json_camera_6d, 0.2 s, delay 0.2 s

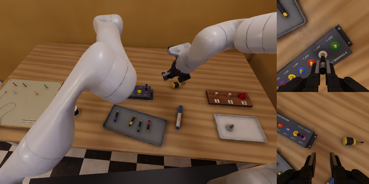R 145 -73 659, -18 20 96, 92 -32 24, 27. L -108 -53 762, 0 61 79, -72 -55 43, 9. Camera 670, 0 -61 -79
{"right": {"position": [0.145, -0.073, 0.659], "rotation": [-0.354, -0.927, 0.129, 0.917, -0.316, 0.243], "gripper": 0.027}, "left": {"position": [-0.108, -0.053, 0.762], "rotation": [-0.696, 0.569, -0.437, -0.718, -0.551, 0.426], "gripper": 0.009}}

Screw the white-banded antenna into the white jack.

{"right": {"position": [0.145, -0.073, 0.659], "rotation": [-0.354, -0.926, 0.129, 0.917, -0.316, 0.243], "gripper": 0.027}, "left": {"position": [-0.109, -0.053, 0.762], "rotation": [-0.945, 0.261, -0.199, -0.328, -0.746, 0.579], "gripper": 0.006}}
